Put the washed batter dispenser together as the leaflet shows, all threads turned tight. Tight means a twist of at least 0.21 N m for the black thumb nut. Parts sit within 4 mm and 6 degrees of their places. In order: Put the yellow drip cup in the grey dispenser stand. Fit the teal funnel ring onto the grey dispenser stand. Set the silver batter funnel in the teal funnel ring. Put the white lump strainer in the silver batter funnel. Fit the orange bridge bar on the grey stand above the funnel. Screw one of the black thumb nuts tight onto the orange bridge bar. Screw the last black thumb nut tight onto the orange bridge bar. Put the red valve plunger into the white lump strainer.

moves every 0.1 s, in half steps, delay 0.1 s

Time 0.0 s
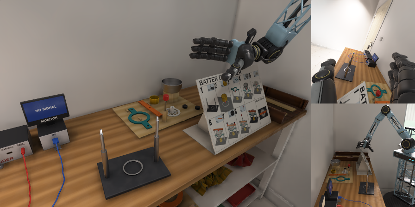C528 R547544414409507460459471586152t500408676i530590678m500590678r470590678e643438394

hold
R498500504502500499500t500503500i500497500m500497500r500497500
R493502510502500496500t500507500i500493500m500493500r500493500
R484502525504500489500t500510500i500490500m500490500r500490500
R476502541507500482500t500510499i500490499m500490499r500490499
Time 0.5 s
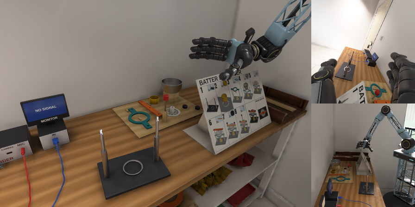C528 R545545417409511460458471586145t500415677i530583679m500583679r470583679e641437394

R465504557506500475500t500509499i500490499m500490499r500490499
R455506569506502468500t500507500i500490500m500490500r500490500
R451512575508504464500t500507500i500490500m500490500r500490500
R451520575509506463500t500507500i500489500m500489500r500489500
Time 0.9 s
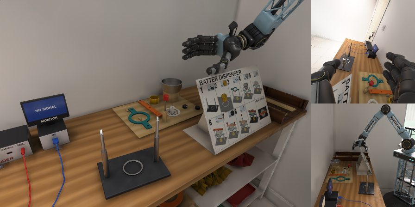C528 R537547430414533461453477585122t500424676i530570678m500570678r470570678e631434392

R451530575511506464500t500507500i500489500m500489500r500489500
R452540576512506463500t500508499i500489500m500489500r500489500
R453546573512508463500t500508499i500489500m500489500r500489500
R452550569515508464500t500509500i500489500m500489500r500489500
